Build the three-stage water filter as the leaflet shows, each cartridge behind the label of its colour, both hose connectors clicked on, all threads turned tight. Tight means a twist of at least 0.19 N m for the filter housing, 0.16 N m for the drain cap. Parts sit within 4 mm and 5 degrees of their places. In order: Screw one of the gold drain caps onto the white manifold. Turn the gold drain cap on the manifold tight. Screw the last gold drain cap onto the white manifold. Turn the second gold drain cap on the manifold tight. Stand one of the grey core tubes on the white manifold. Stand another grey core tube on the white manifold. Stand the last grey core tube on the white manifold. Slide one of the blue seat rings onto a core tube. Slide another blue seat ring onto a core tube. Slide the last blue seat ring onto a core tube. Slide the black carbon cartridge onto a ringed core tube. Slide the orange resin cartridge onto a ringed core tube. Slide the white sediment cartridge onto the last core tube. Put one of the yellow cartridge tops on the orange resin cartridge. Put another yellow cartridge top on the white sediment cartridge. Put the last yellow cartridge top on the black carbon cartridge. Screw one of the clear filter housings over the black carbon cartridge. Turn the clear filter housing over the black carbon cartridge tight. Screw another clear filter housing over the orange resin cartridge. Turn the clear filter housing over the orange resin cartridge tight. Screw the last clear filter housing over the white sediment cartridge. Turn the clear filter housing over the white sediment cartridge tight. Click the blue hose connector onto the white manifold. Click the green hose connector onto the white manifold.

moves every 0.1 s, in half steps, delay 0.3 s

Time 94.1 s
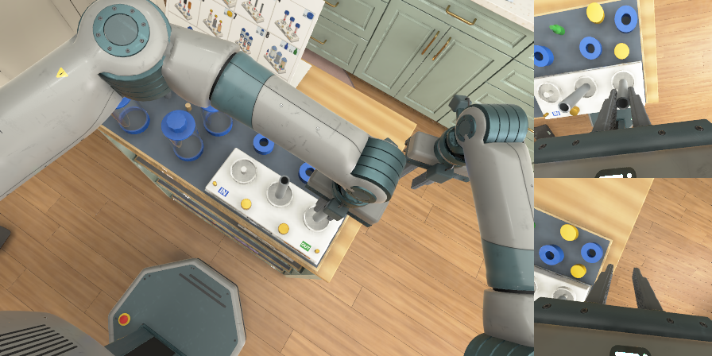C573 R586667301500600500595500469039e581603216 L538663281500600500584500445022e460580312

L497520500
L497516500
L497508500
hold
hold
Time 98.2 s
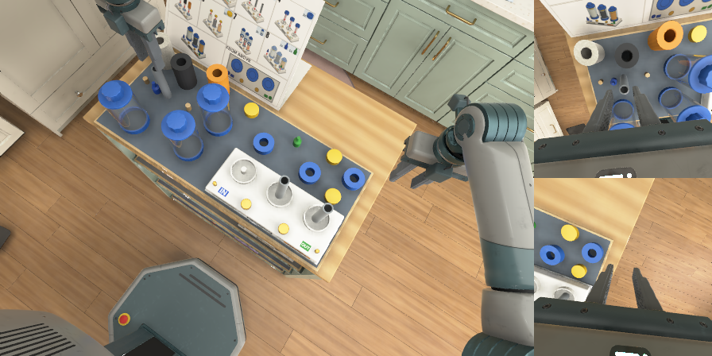C573 R586667301500600500595500469039e581603216 L436659370500600500584500445040e355582344

L500496497
L502496496
hold
L501498494
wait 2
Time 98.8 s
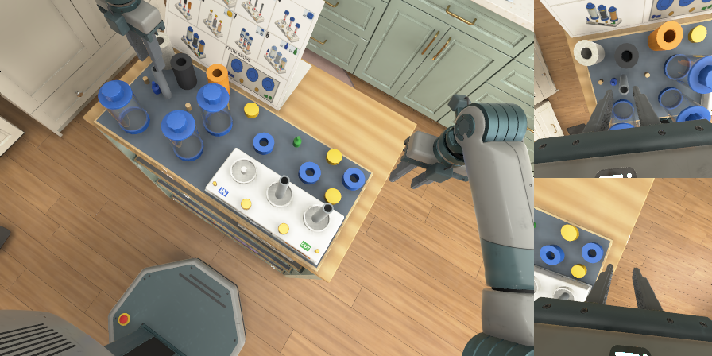C573 R586667301500600500595500469039e581603216 L436659370500600500584500445040e355582344

hold
L499512498
L502530499
L502554499
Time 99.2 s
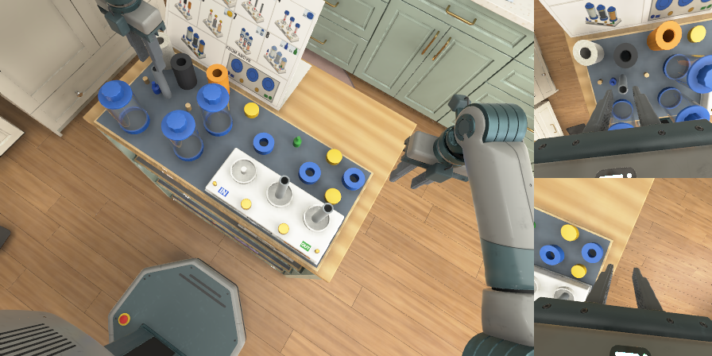C573 R586667301500600500595500469039e581603216 L436659369500600500584500445040e355582344

L499568498
L499570498
L498560497
L499536498
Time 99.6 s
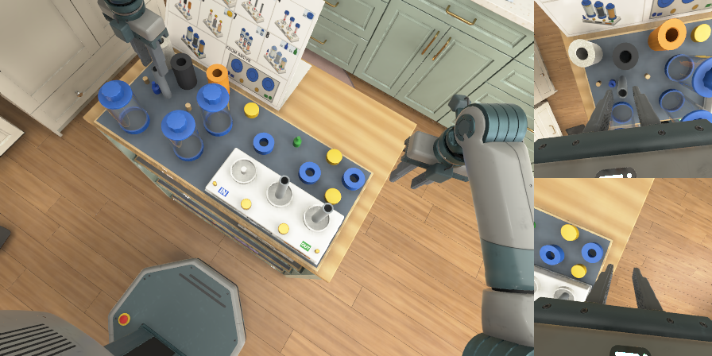C573 R586667301500600500595500469039e581603216 L437665369500600500584500445040e356584344

hold
L499502498
hold
hold
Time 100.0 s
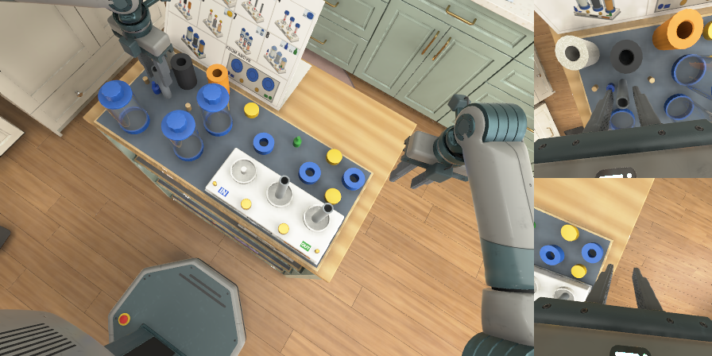C573 R586667301500600500595500469039e581603216 L437675369500600500584500445040e357589345

hold
R499498498500500500536 L499498498500500500460
hold
hold
hold
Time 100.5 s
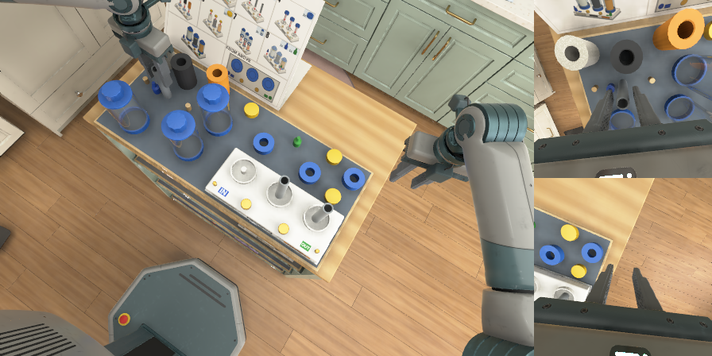C573 R586667301500600500595500469042e581603216 L437675369500600500584500445037e357590345

R494500499 L500490497
R473518508502498499500 L500456497e506478501
R446540518502494499500 L502416493e504458499
R419560529500490500500 L512378483e505440496
R405570534500488500500 L526362468
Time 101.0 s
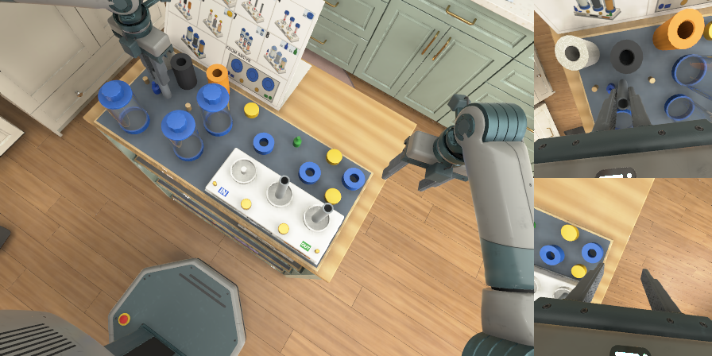C573 R586667301500600500595500469075e581603216 L437675369500600500584500445022e357590345

R413564534500490500500 L549364445
R429552526500492500500 L567378426
R458530514 L585404407e576446505
R479514506 L597424396e588448503
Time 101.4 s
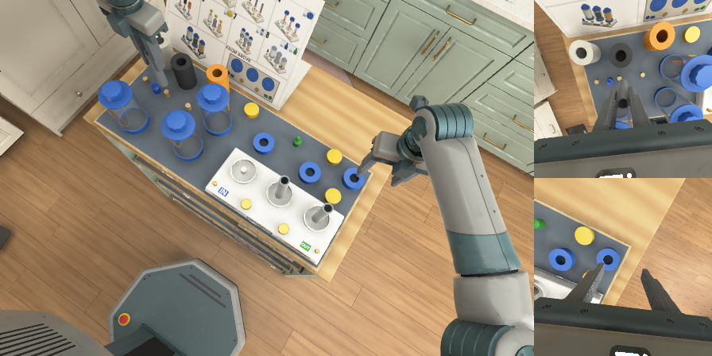C573 R572677307500600500597500475075e578608220 L439655366500600501584500445022e356581344

L604450386
L609468382
L610488381
L609504382e621488494
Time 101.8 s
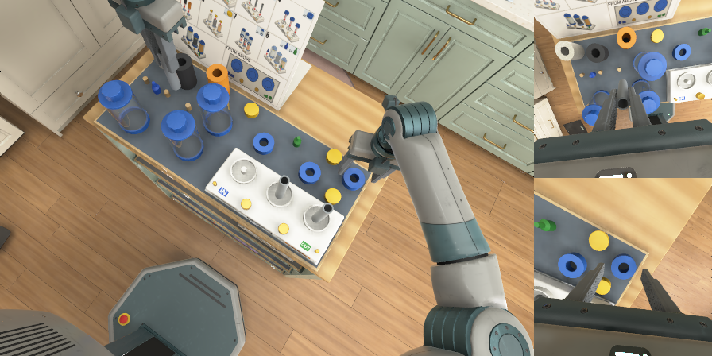C573 R565683310500600500597500477075e575612225 L454638351500600501584501445022e367570344

L606524384e624496488
L602540387e626508484
L594564396e621528484
L581582411e605542486
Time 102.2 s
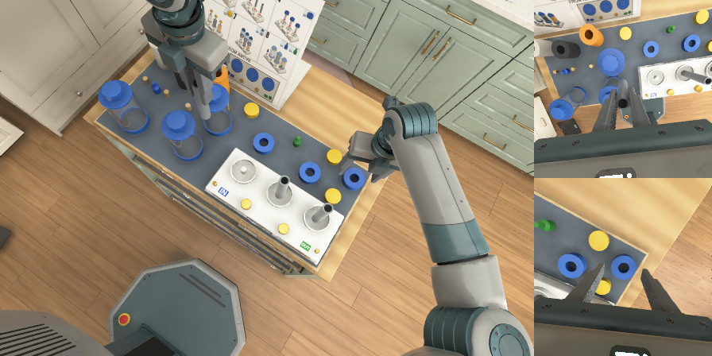C573 R565683310500600500597500477075e575612225 L474637330499600500584501445022e387566344

L556588438
L531580464
L509554486
hold
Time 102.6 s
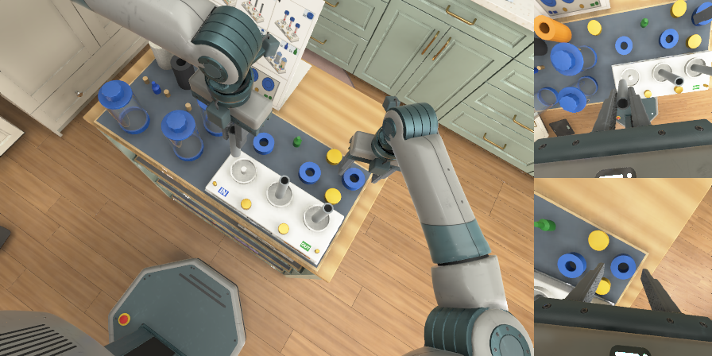C573 R565683310500600500597500477075e575612225 L490648313499600500584501445022e409568341

hold
hold
hold
hold
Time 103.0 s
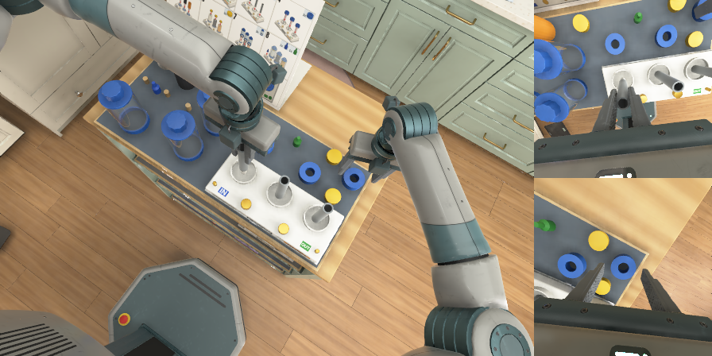C573 R565683310500600500597500477075e575612225 L493657310500600500584500445022e415575340

hold
L497498500
L496498501
hold
hold
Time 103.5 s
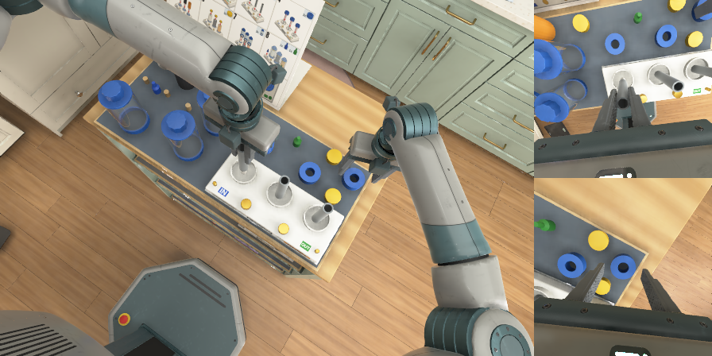C573 R565683310500600500597500477075e575612225 L493657310500600500584500445022e415575340

hold
L497508500
L498518497
L498528497
L498528497
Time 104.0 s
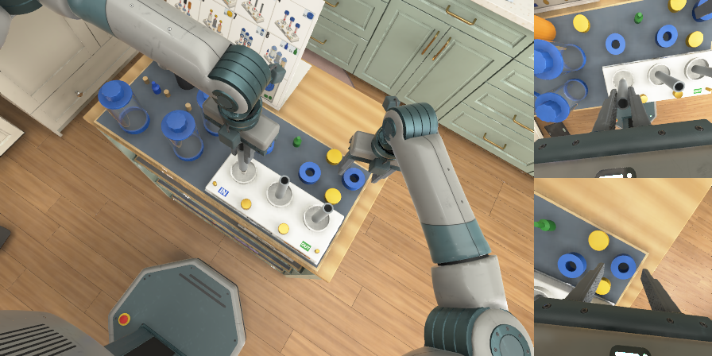C573 R565683310500600500597500477075e575612225 L493657310500600500584500445022e414575340

L497520500
L497510500
hold
hold
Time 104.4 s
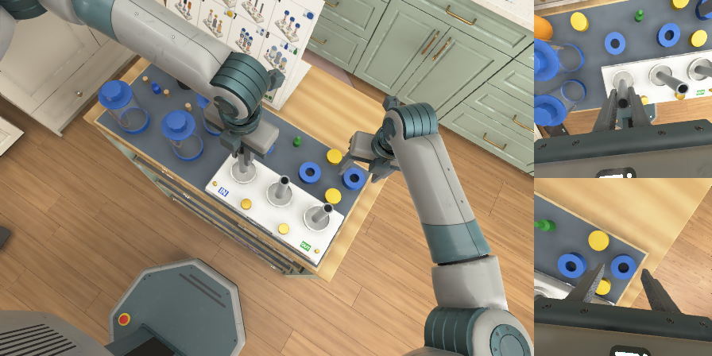C573 R565683310500600500597500477075e575612225 L493661310500600500584500445022e415577341

hold
R499516496 L497508500
R499532496 L497516500
R499540496 L497520500
R500532500 L499516498
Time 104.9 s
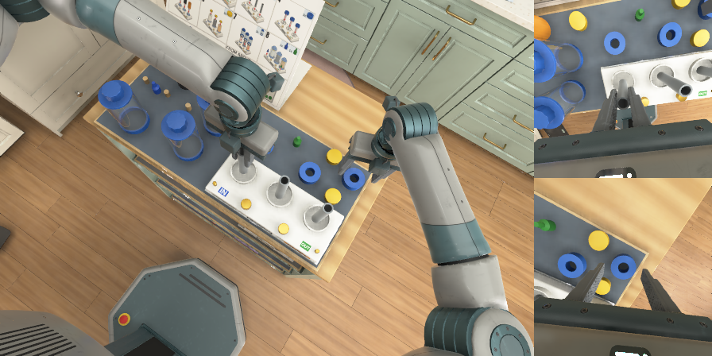C573 R565683310500600500597500477075e575612225 L493663310500600500584500445022e415578341

R499522498
R497512500
L496500498
R497500500
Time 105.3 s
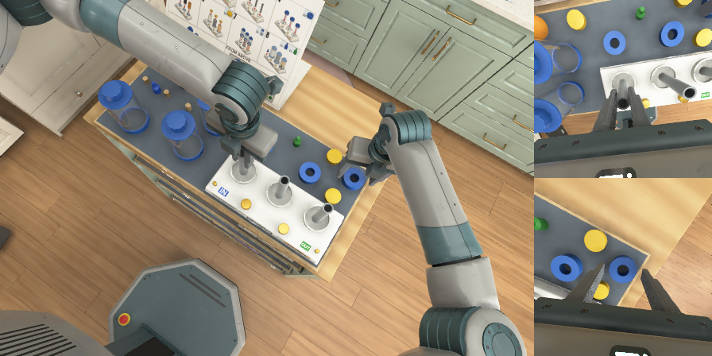C573 R565689309500600500597500477075e574615224 L493666310500600500584500445022e415580341

hold
hold
hold
R497498500500500500460 L497500500500500500540
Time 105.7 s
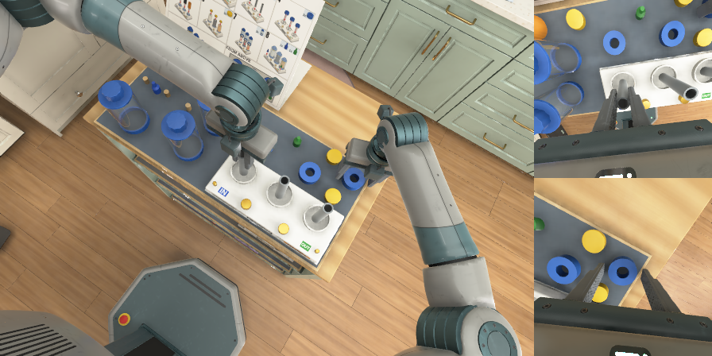C573 R565691309500600500597500477075e574616225 L493666310500600500584500445022e415581341

R496498498500500500460 L497500500500500500540
R496498498500500500460 L497500500500500500540
R497498500500500500490 L499500498500500500540
R497498500500500500490 L499500498500500500540
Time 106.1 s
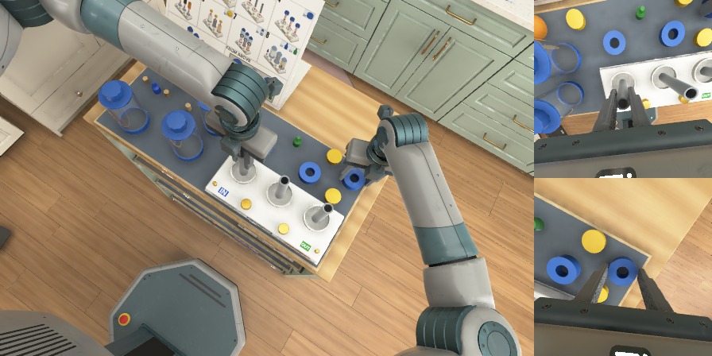C573 R565691309500600500597500477055e574616224 L493666310500600500584500445022e415581341

R497498500500500500490 L499500498500500500540
L497500500500500500540
L497498500500500500517
hold
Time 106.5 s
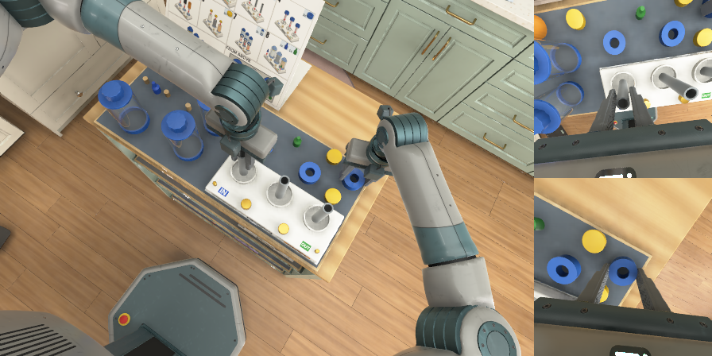C573 R565691309500600500597500477055e574617225 L493666310500600500584500445043e415581341

hold
hold
hold
hold
hold
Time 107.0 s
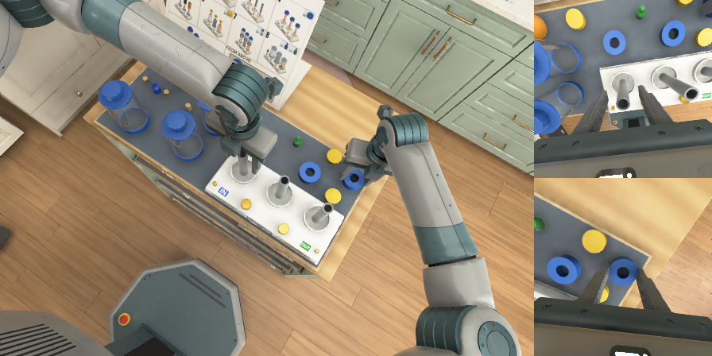C573 R565691309500600500597500477055e574617225 L493667310500600500584500445062e415581341

R499478498 L505508514
R499446498 L521528541
R498406497 L539550571
R495378496 L550566592
R490362490e503464508 L550568595e534554489
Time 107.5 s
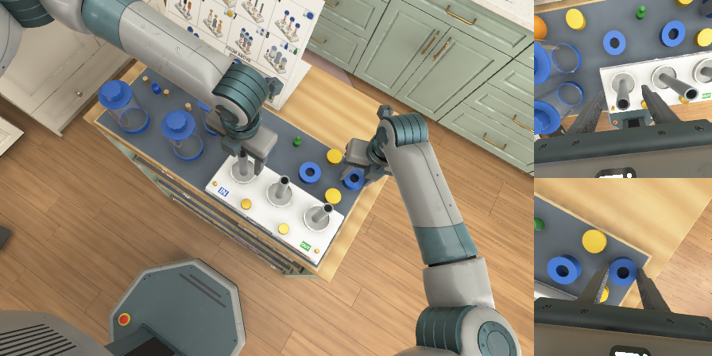C573 R565691309500600500597500477055e574616225 L493667311500600500584500445075e415581341

R482358483e510428500 L544560585e533546487
R470364470 L530542560503500498500
R459370456 L514522532
R440392438
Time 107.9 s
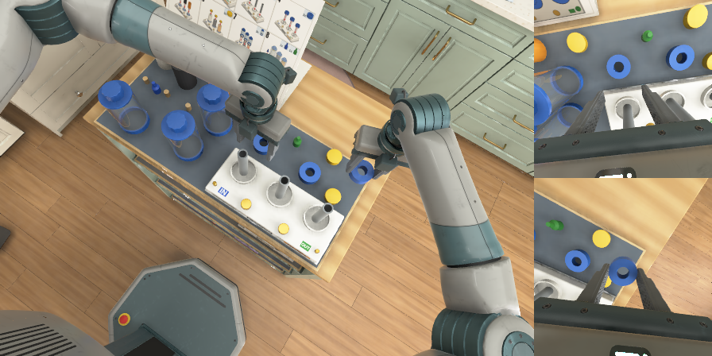C573 R565672309500600500597500477055e576609224 L501677325499600499584500445075e420590340

R424420420
R412460411e520466457
R409496406e519476455 L498498501
R416520413e515488463
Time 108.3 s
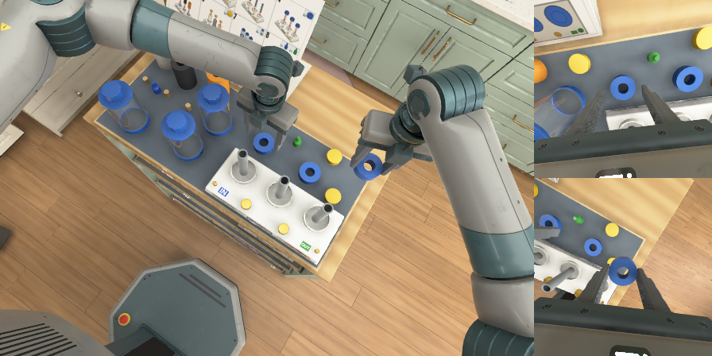C573 R559650302500600501597500477055e579597220 L505683333500600500584500445075e423593339

R430530428e509512473
R451526452
hold
R487508490
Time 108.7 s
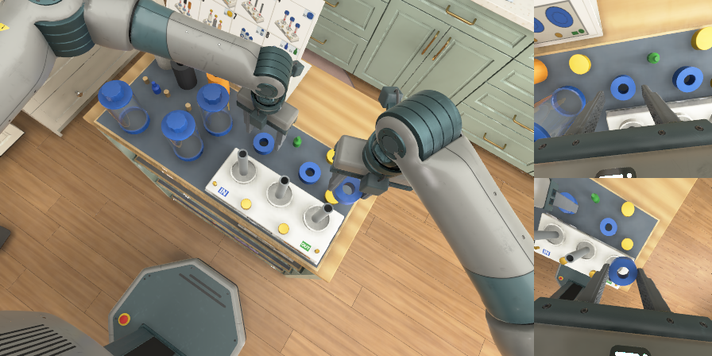C573 R544646287501600501597499477055e582592212 L505683333500600500584500445075e423593339

hold
hold
hold
R497502500
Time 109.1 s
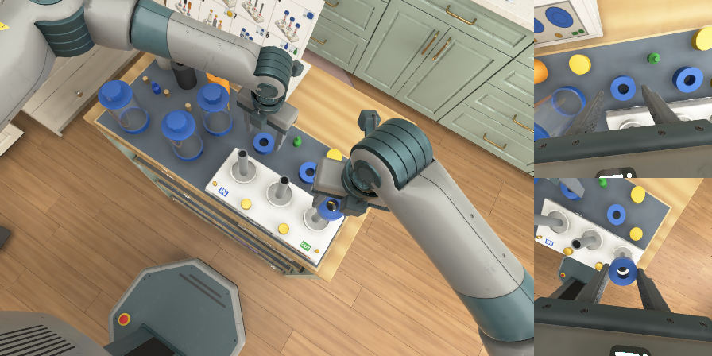C573 R538649281500600500597500477055e583594210 L505683333500600500584500445075e423593339

R497510500
R497518500
R497522500
R497516500
R496508498
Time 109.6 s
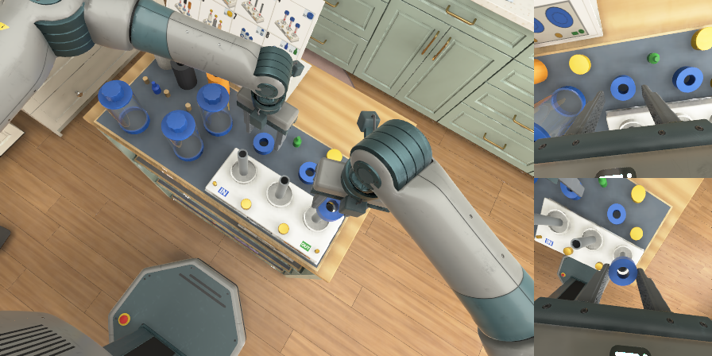C573 R538650281500600500597500477055e583595210 L505683333500600500584500445075e423593339

hold
hold
hold
R497538500 L498518497
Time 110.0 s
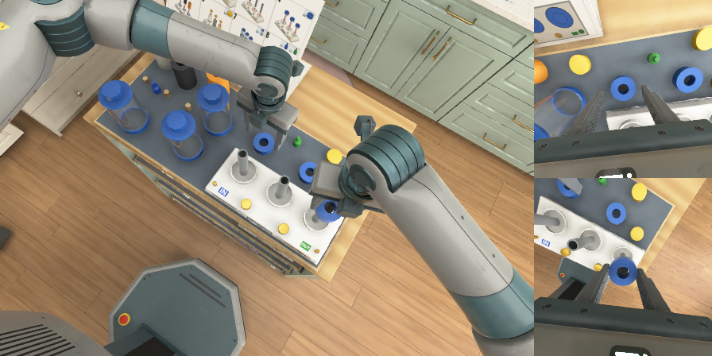C573 R538654281500600500597500477055e583597210 L505683333500600500584500445075e423593339

R498580501 L498536497
R497618500 L498542497
R498624501 L500532500
R499608498502498499500 L497522500
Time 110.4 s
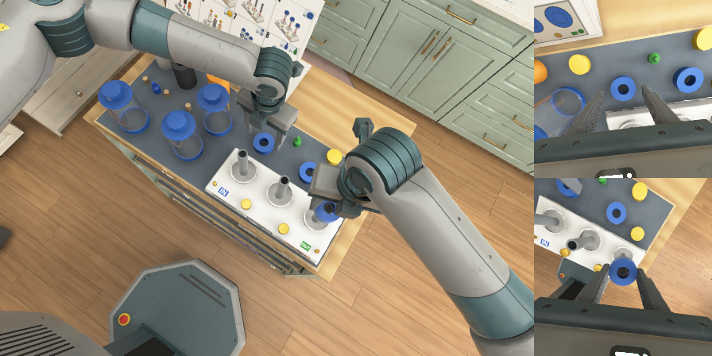C573 R538657281500600500597500477055e583597210 L505684333500600500584500445075e423593339

R498582497 L497514500
R496548498
L497500500
hold
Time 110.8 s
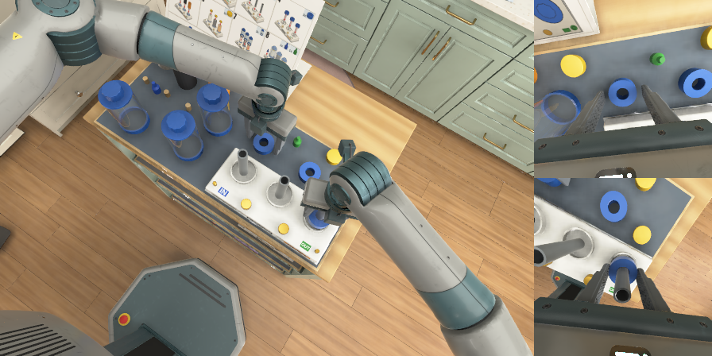C573 R538678281500600499597500478055e582609209 L505690333500600500584500445075e424598338

hold
R497498500500500500520 L497498500500500500460
L497498500500500500460
L497498500500500500460
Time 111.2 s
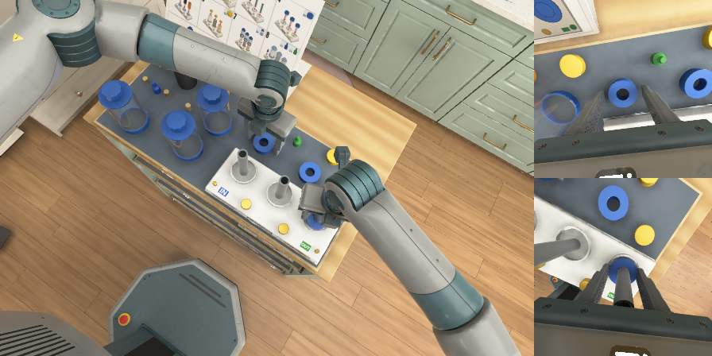C573 R538682281500600500598500478055e582612208 L505691333500600500584500445075e424598338

L499498498500500500490
R500492500 L498492497500500500490
R503464508 L498462497500500500490
R513434520 L496426498
R530418553 L495390496
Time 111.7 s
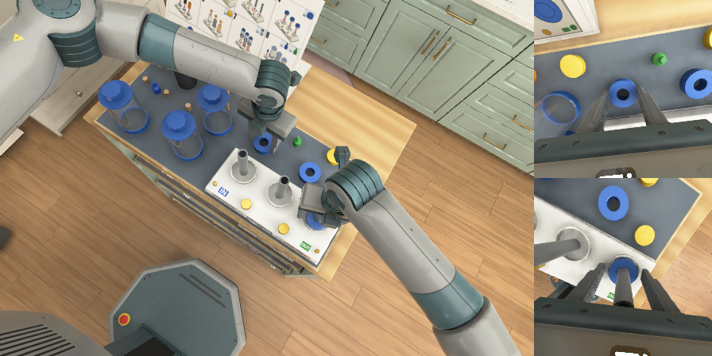C573 R538682281500600500598500478075e582612208 L505691333500600500584500445053e424599338

R549424581 L491370492e488426504
R555446592 L488360484e488416501
R550468582 L483360475e484414499
R533486553 L475370457
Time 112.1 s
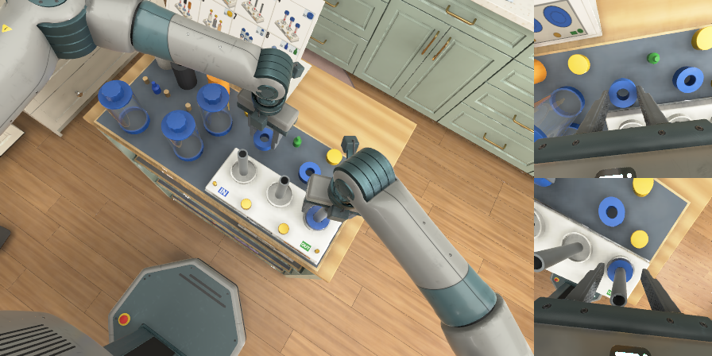C573 R541674285500600500598500478075e582608210 L505681333500600500584500445053e422593339

L465384441
L456420423
L450458415
L451496419
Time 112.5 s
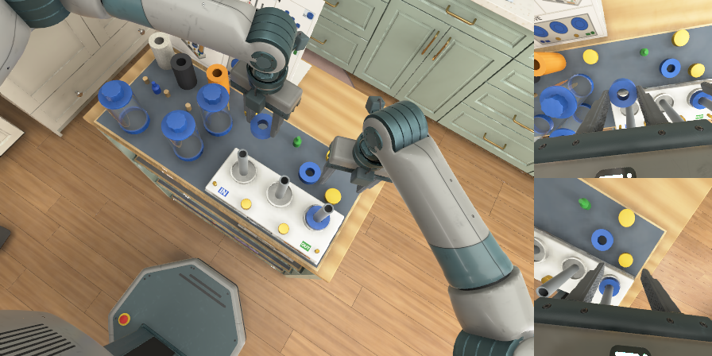C573 R550667299499600499598501478075e579604219 L503657329500600501584500445053e419578340

L460516435e488500504
L476518458
hold
hold
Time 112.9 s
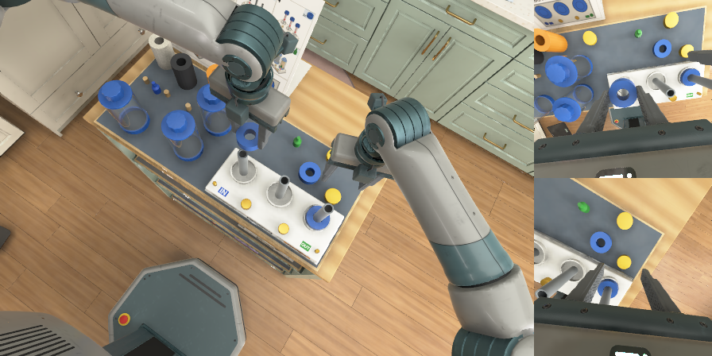C573 R550666300500600500598500478075e579604220 L495647315500600501584500445053e414571340

hold
hold
L497504500
L497510500
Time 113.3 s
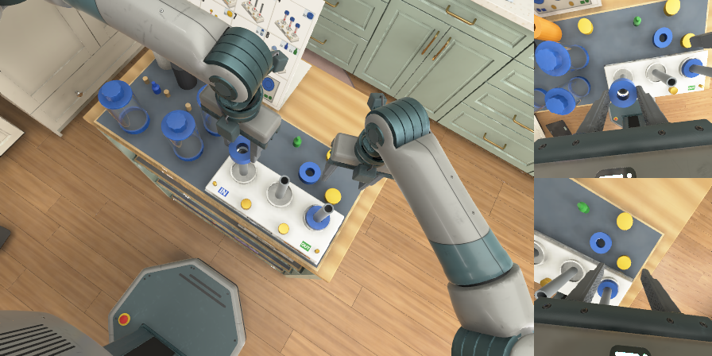C573 R550667300500600500598500478075e579604220 L493649310500600500584500445053e414571340

L496520498
L496524498
L496518498
hold
L499500498
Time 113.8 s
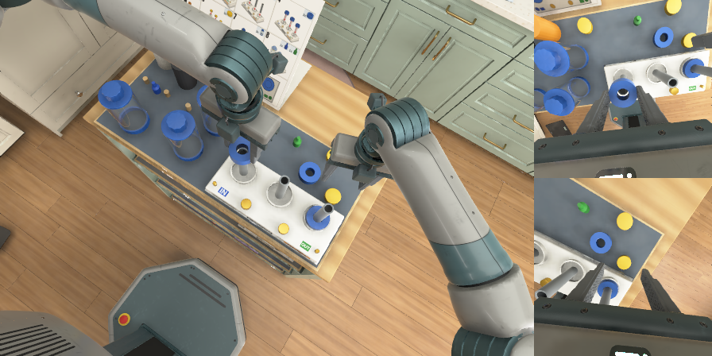C573 R550667300500600500598500478075e579604220 L493651310500600500584500445053e414572340

hold
hold
L499538498
L497580500
L497618500
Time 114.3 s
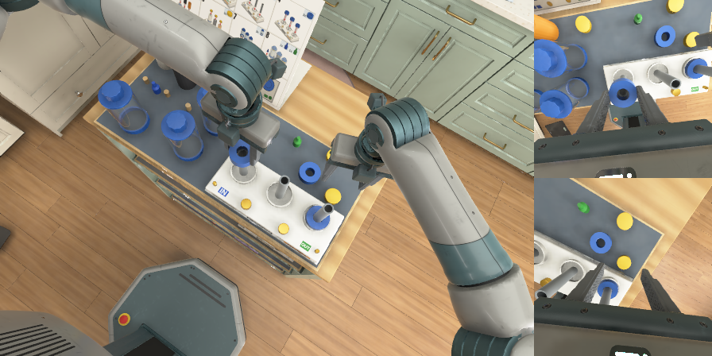C573 R550667300500600500598500478075e579604220 L492654310500600500584500445053e414574340

L497624500
L499610498
L498584497
L498548497500500497500
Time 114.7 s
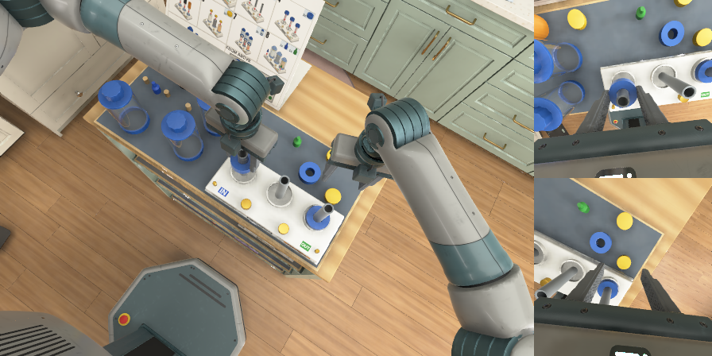C573 R550667300500600500598500478075e579604220 L493668310499600500584500445053e415581341

hold
hold
hold
L497500500500500500521
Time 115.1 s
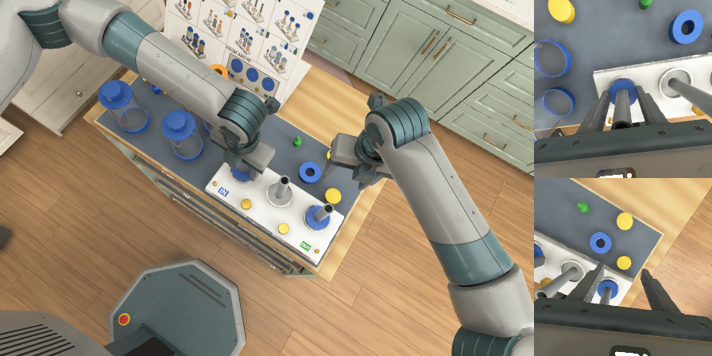C573 R550667300500600500598500478075e579604220 L493682310500600500584500445053e417592341

hold
hold
hold
L499476498
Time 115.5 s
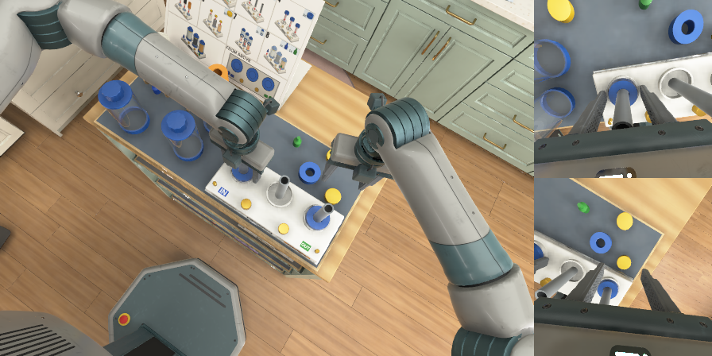C573 R550667300500600500598500478075e579604220 L493682310500600500584500445074e416592341

L499440498
R488508507 L498398501
R471526522 L496368501
R452550539 L488356511e477416500
R436566551 L476358531500502500500e463416501
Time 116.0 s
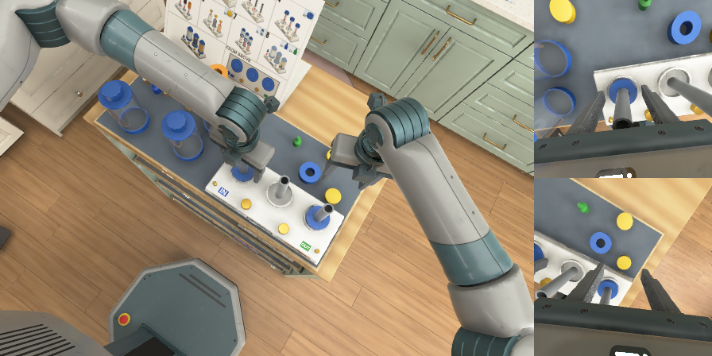C573 R550667300500600500598500478075e579604220 L493679310500600500584500445074e416590341

R436568554 L460374560498504501500
R441558548 L443400586498506501500
R458540534 L431430608498508501500
R478520517 L422460619500508500500
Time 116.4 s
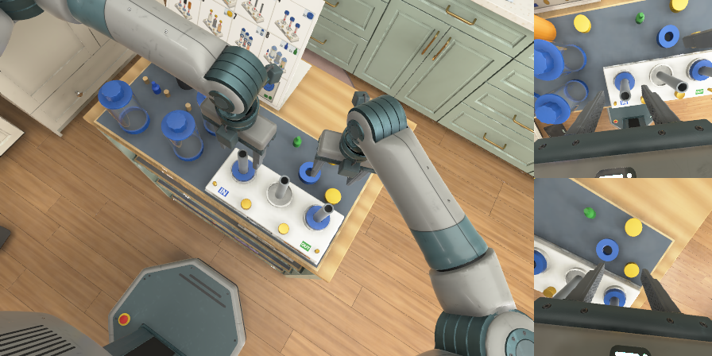C573 R544674306500600500598500478075e575608226 L491655312501600500584500445074e412576342

R491506504 L419486625500508500500e408510515
L420506626501510502500e416516511
L420522626501510502500e426522509
L422534625501508502500
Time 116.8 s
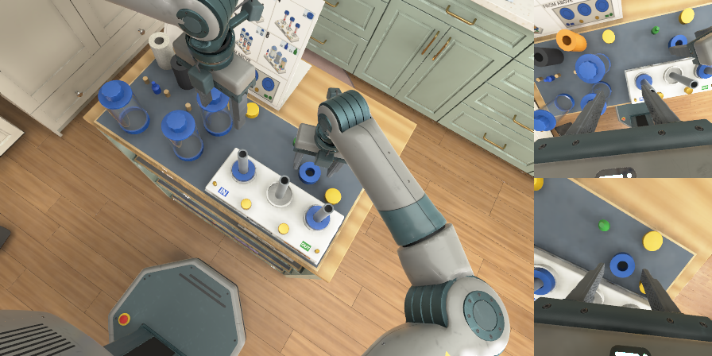C573 R536682313500600499598500478075e569613234 L481641330501600499581499441074e396571344

L422546622503508500500
L425554620503508500500
L428566613503508500500
L433576606503508500500e472546503
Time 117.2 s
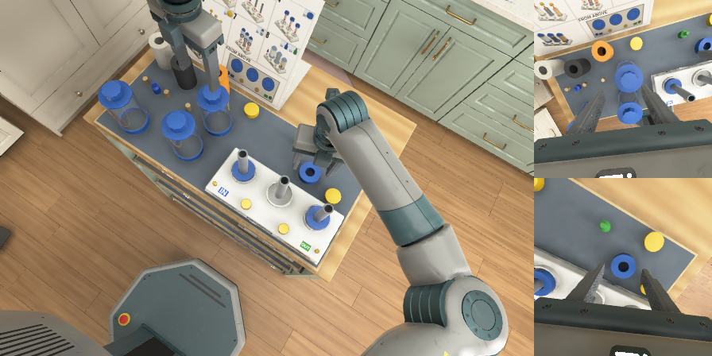C573 R536683313500600500598500478075e569613234 L467644352500600499578499437074e382574346

L444582585e485546504
L462582562503504500500e497540502
L480564533
L492536513
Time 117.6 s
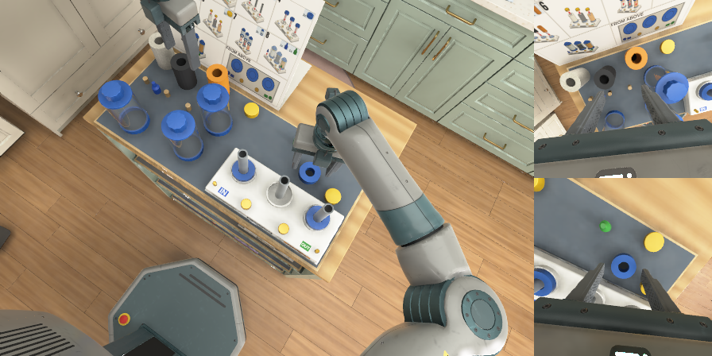C573 R536683313500600500598500478075e569613234 L454655373500600499574499433074e373582347

hold
L500500497
L499498496
hold
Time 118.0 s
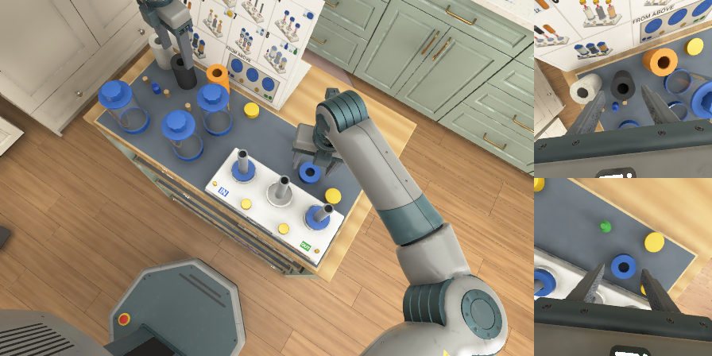C573 R536683313500600500598500478075e569613234 L449667382500600499573499432074e371587347

hold
hold
R502500496 L502498496
L504496495
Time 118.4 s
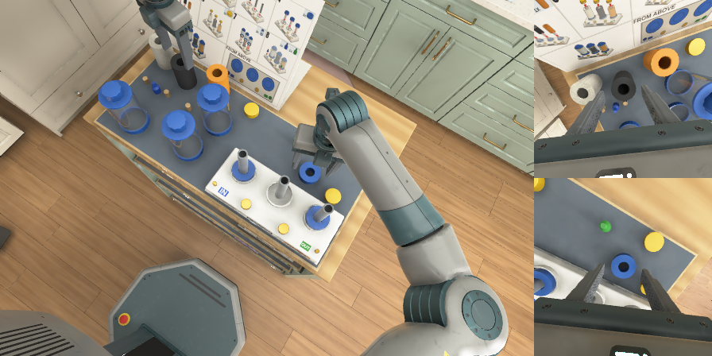C573 R536683313500600500598500478075e569613234 L449668382500600500573500432074e371588347

hold
hold
hold
hold
R500516497 Le504512499
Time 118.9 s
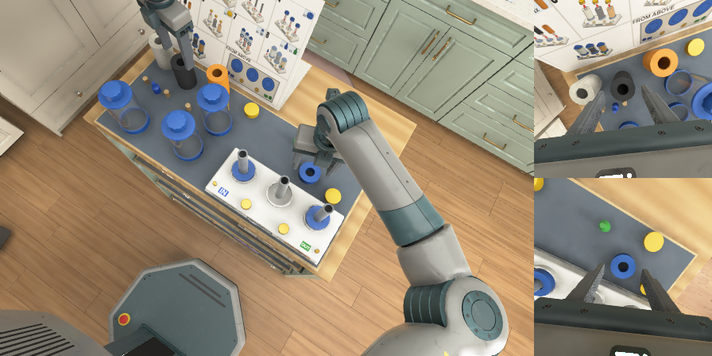C573 R536683313500600500598500478075e569613234 L449667381500600500573500432074e371588347

R500534497
R500542497
R502530499
R500520497
R499514496
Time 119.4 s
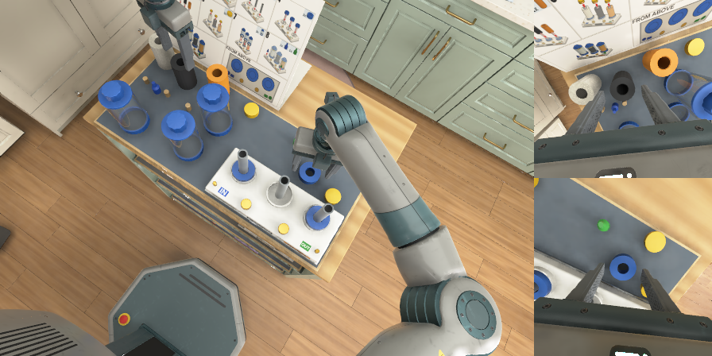C573 R536687312500600500598500478075e569616234 L449668381500600500573500432074e371589347

hold
hold
hold
R499498498500500500460
